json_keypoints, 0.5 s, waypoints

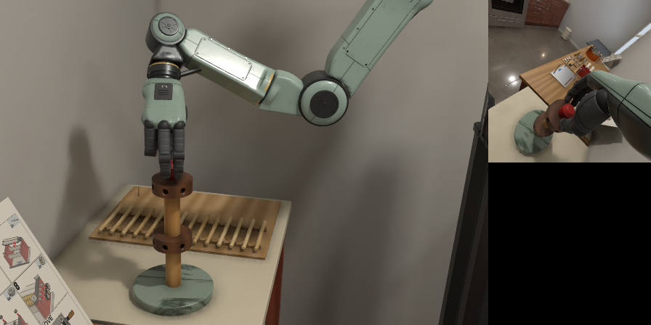R 551 200 293, 0 0 -100, -23 97 0, 40, tips 19 27 148, 30 85 150, 8 86 150, -13 48 79. Camera 246 1213 712, 15 -92 -36, -98 -17 3
{"arm": {"points": [551.0, 200.1, 412.6, 558.0, 171.1, 292.6, 544.1, 229.2, 292.6], "thumb": [18.8, 27.0, 148.4], "index": [30.4, 85.5, 149.6], "middle": [8.3, 86.3, 149.5], "ring": [-13.2, 48.3, 79.4]}}

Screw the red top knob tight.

{"arm": {"points": [551.3, 200.3, 412.4, 557.5, 175.2, 292.4, 545.4, 225.5, 292.4], "thumb": [19.8, 30.5, 148.4], "index": [30.4, 81.5, 149.6], "middle": [8.3, 82.8, 149.5], "ring": [-13.1, 48.2, 78.9]}}
